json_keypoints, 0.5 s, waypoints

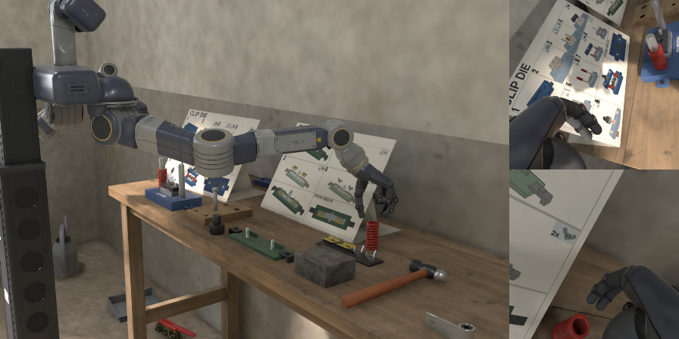R 602 -605 99, 0 0 -100, 94 -34 0, 47, tips 15 16 124, 23 78 125, 6 78 125, -10 40 66, -21 39 59. L 402 420 202, 0 0 -100, -64 77 0, 46, tips 15 -16 124, 24 -77 125, 6 -77 125, -10 -40 66, -21 -39 60. Base. Camera -437 -1570 526, 56 80 -22, 82 -57 0
{"right": {"points": [602.1, -604.8, 219.2, 570.7, -593.2, 99.2, 633.2, -615.8, 99.1], "thumb": [14.5, 16.2, 124.2], "index": [23.5, 77.9, 125.5], "middle": [6.5, 77.6, 125.1], "ring": [-9.9, 39.9, 65.8], "little": [-21.4, 38.7, 59.2]}, "left": {"points": [402.7, 419.5, 321.8, 381.2, 445.4, 201.9, 423.7, 394.6, 201.6], "thumb": [15.2, -15.9, 124.4], "index": [24.1, -77.3, 125.3], "middle": [6.3, -77.2, 125.1], "ring": [-9.8, -40.0, 65.7], "little": [-21.4, -39.3, 59.8]}, "base": [0.0, 0.0, 0.000]}

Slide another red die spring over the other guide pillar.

{"right": {"points": [602.5, -604.1, 187.5, 570.9, -592.5, 67.6, 633.6, -615.1, 67.4], "thumb": [14.7, 16.0, 124.2], "index": [23.4, 77.9, 125.5], "middle": [6.4, 77.7, 125.1], "ring": [-10.0, 39.9, 65.8], "little": [-20.8, 38.7, 58.9]}, "left": {"points": [402.6, 419.2, 321.5, 381.1, 445.2, 201.7, 423.6, 394.4, 201.3], "thumb": [15.3, -15.9, 124.4], "middle": [6.2, -76.8, 125.0], "ring": [-9.9, -40.1, 65.4], "little": [-21.2, -39.3, 59.8]}, "base": [-0.2, -0.1, 0.000]}
